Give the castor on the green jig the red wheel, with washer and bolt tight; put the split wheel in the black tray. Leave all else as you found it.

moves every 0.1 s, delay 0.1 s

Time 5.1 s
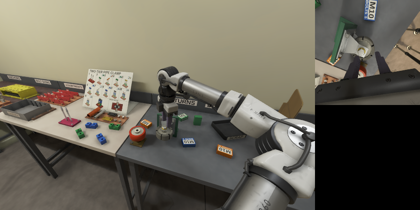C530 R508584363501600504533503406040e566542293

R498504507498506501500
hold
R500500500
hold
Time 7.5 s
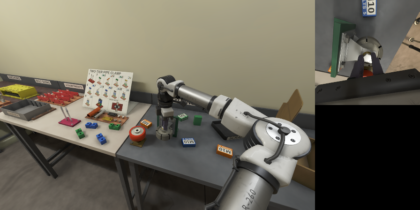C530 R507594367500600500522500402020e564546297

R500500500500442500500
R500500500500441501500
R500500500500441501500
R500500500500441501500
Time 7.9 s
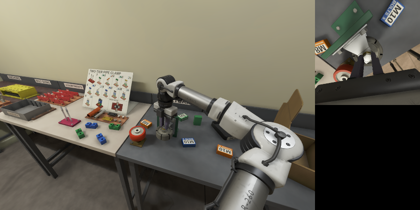C530 R507594367500600500580500439020e565551299

R500500500500441501500e501504501
R500500500500441501500
R500500500500441501500e501503500
R500500500499441501500e500498499
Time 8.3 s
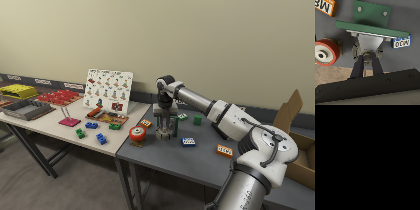C530 R507594367501600500599499517020e566554300

R500500500499441501500
R500500500499441501500e501503500
R501500500499441501500e500499499
R501500500499441500500
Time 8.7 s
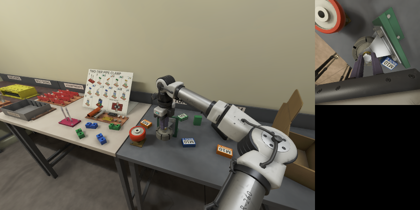C530 R507594367500600501555499583020e566554300

R501500500499441500500e500504502
R501500500499440500500e499497500
R501500500499441500500
R501500501499441500500e499502502
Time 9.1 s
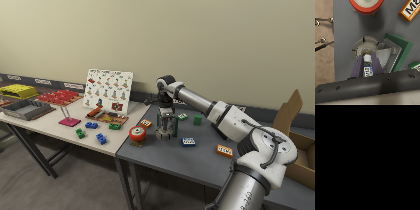C530 R506593367500600501476499597020e566554300

R501500501499441500500e499499501
R501500501499441500500
R501500501499441500500e499501502
R501500501499441500500e498496500
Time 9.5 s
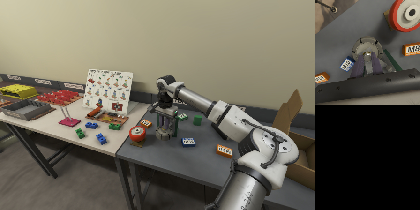C530 R507593367500600501413499549020e566555300

R500500501500441500500
R500500501500445500500
R500500501500463500500
hold
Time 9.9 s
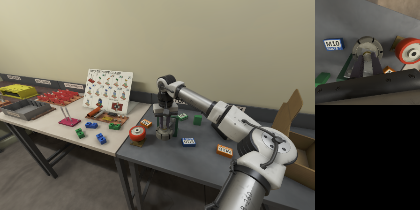C530 R507593367499600500404500471020e566556300

hold
R500500501500500500500
hold
hold
R500500501500501500513
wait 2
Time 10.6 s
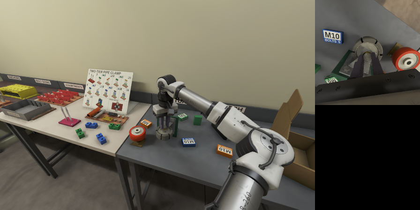C530 R507593367499600500409500458020e566556301

hold
hold
hold
R500500500500512499500
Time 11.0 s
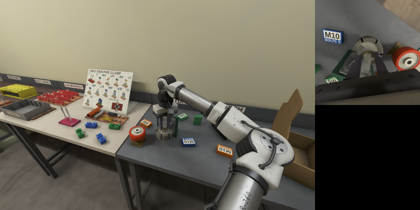C530 R507593367499600500409500459033e566556301

R500500500500533499500
R500500500500550500500e499485495
R500500500500557500500
R500500500500558500500
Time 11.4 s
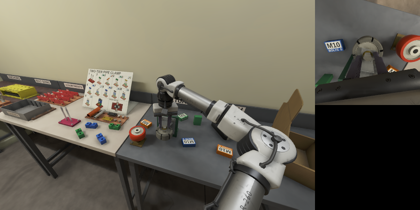C530 R507593367500600500400500496033e565553300

R500500500500558500500
R500500500500558500500
R500500500500558500500
R500500500500558500500e499492497
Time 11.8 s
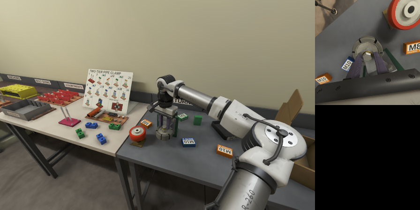C530 R507593367500600500428500569033e565547298

R500500500500558500500e500496498
R500500500500558500500e500499499
R500500500500558500500e500501500
R500500500500558500500e500499499
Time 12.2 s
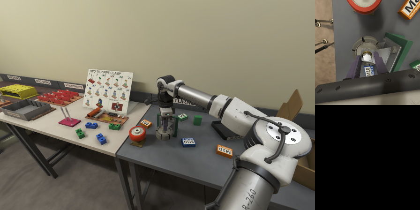C530 R507593367500600500499500600033e564545297

R500500500500558499500e501503501
R500500500500558499500
R499500500500558500500e500499500
R500500500500559500500e500500500
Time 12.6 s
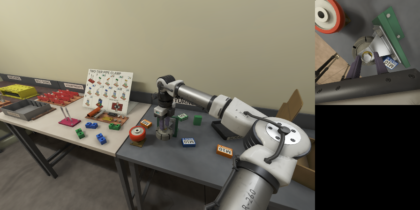C530 R507593367500600500572500570033e564545297

R500500500500558500500e500499499
R500500500500558499500e500502501
R500499500500558499500
R500500500500558500500e501503501
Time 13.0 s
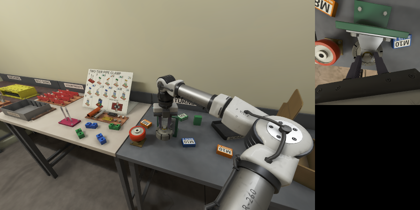C530 R507593367500600500600500496033e564544297

R501500500500558500500e501502500
R500501500500558500500e501503501
R500500500500558499500e500501500
R499500500500558499500
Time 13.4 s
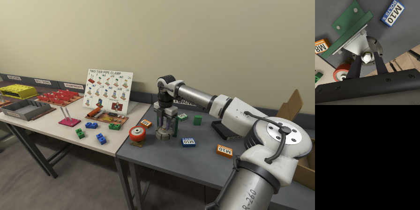C530 R507594367500600500567500425033e564545297

R500500500500558500500e500502501
R500499500500546500500
R500500500500525500500e502505501
hold
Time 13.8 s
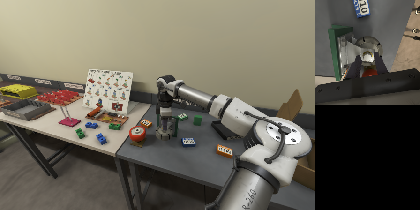C530 R507593367500600500497500400033e564545297

hold
R500500500500500500467
hold
hold
hold
